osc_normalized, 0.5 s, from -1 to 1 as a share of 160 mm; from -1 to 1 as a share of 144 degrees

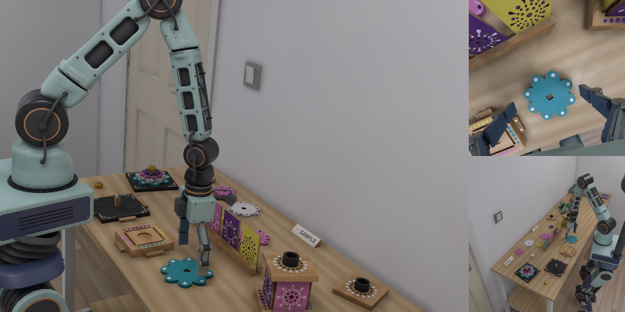R 317 -199 38, 0 1 -100, -34 -94 -1, 138. Base. Camera -448 -1085 723, 66 67 -33, 73 -67 10

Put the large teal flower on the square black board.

[-0.068, 0.005, -0.173, -0.003, 0.001, -0.003, -1.00, 0.000, 0.000, 0.000]
